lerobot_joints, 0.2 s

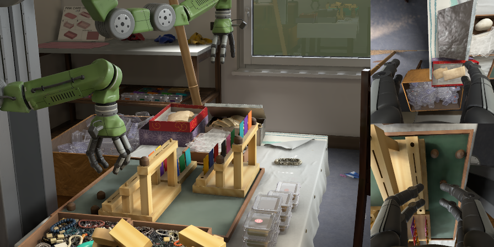R joints -26 -49 52 99 133 129 -22, 284 -98 108, 0 -1 -100, -100 -3 0, 32, tips 18 -24 147, 18 24 147, -18 23 146, -18 -24 146. L joints 57 32 48 31 122 145 155, 383 668 294, 0 0 -100, 0 -100 0, 126, tips 18 74 147, 18 -74 147, -18 -74 147, -18 74 147. Torso joints 738. Base. Camera 980 -1340 621, -34 90 -27, 94 35 -3
{"right_j1.pos": -26.4, "right_j2.pos": -48.8, "right_j3.pos": 52.1, "right_j4.pos": 99.3, "right_j5.pos": 133.4, "right_j6.pos": 128.6, "right_j7.pos": -21.7, "right_grip.pos": 25, "right_thumb_x.pos": 18.4, "right_thumb_y.pos": -23.9, "right_thumb_z.pos": 146.8, "right_index_x.pos": 18.4, "right_index_y.pos": 24.0, "right_index_z.pos": 146.6, "right_middle_x.pos": -18.4, "right_middle_y.pos": 23.1, "right_middle_z.pos": 146.2, "right_ring_x.pos": -18.4, "right_ring_y.pos": -23.8, "right_ring_z.pos": 146.1, "left_j1.pos": 57.2, "left_j2.pos": 31.9, "left_j3.pos": 48.4, "left_j4.pos": 31.1, "left_j5.pos": 122.0, "left_j6.pos": 145.3, "left_j7.pos": 154.8, "left_grip.pos": 100, "left_thumb_x.pos": 18.4, "left_thumb_y.pos": 74.0, "left_thumb_z.pos": 146.6, "left_index_x.pos": 18.4, "left_index_y.pos": -74.1, "left_index_z.pos": 146.5, "left_middle_x.pos": -18.4, "left_middle_y.pos": -74.1, "left_middle_z.pos": 146.5, "left_ring_x.pos": -18.4, "left_ring_y.pos": 74.1, "left_ring_z.pos": 146.5, "t1.pos": 738.4, "forward.pos": 0.0, "left.pos": 0.0, "turn_left.pos": 0.0}

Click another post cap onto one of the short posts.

{"right_j1.pos": -33.6, "right_j2.pos": -47.2, "right_j3.pos": 42.6, "right_j4.pos": 101.0, "right_j5.pos": 139.8, "right_j6.pos": 118.6, "right_j7.pos": -8.3, "right_grip.pos": 25, "right_thumb_x.pos": 18.4, "right_thumb_y.pos": -24.5, "right_thumb_z.pos": 146.5, "right_index_x.pos": 18.4, "right_index_y.pos": 24.2, "right_index_z.pos": 146.2, "right_middle_x.pos": -18.4, "right_middle_y.pos": 22.8, "right_middle_z.pos": 146.3, "right_ring_x.pos": -18.4, "right_ring_y.pos": -23.5, "right_ring_z.pos": 146.1, "left_j1.pos": 57.2, "left_j2.pos": 31.9, "left_j3.pos": 48.3, "left_j4.pos": 31.1, "left_j5.pos": 122.0, "left_j6.pos": 145.2, "left_j7.pos": 154.8, "left_grip.pos": 100, "left_thumb_x.pos": 18.4, "left_thumb_y.pos": 74.0, "left_thumb_z.pos": 146.6, "left_index_x.pos": 18.4, "left_index_y.pos": -74.1, "left_index_z.pos": 146.5, "left_middle_x.pos": -18.4, "left_middle_y.pos": -74.1, "left_middle_z.pos": 146.5, "left_ring_x.pos": -18.4, "left_ring_y.pos": 74.1, "left_ring_z.pos": 146.5, "t1.pos": 738.5, "forward.pos": 0.0, "left.pos": 0.0, "turn_left.pos": 0.0}
